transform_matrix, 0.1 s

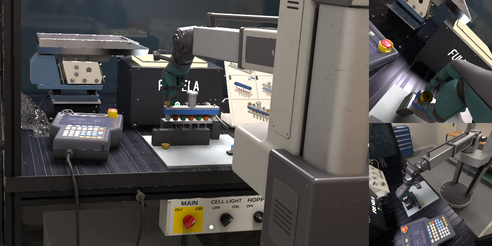R 855 143 132, 0 0 -100, 100 0 0, 3, tips 9 31 123, 20 63 123, 6 35 81, -9 30 75, -17 32 65. Base. Camera -930 640 509, 93 -29 -23, -28 -96 6
matrix: -0.003 1.000 -0.002 0.855 1.000 0.003 0.001 0.143 0.001 -0.002 -1.000 0.132; gripper: 0.003; thumb: 0.009 0.031 0.123; index: 0.020 0.063 0.123; middle: 0.006 0.035 0.081; ring: -0.009 0.030 0.075; little: -0.017 0.032 0.065
base: 0.000 0.000 0.000

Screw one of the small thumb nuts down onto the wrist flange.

matrix: -0.003 1.000 -0.002 0.855 1.000 0.003 0.001 0.144 0.001 -0.002 -1.000 0.132; gripper: 0.000; thumb: 0.017 0.040 0.119; index: 0.017 0.057 0.121; little: -0.017 0.032 0.064
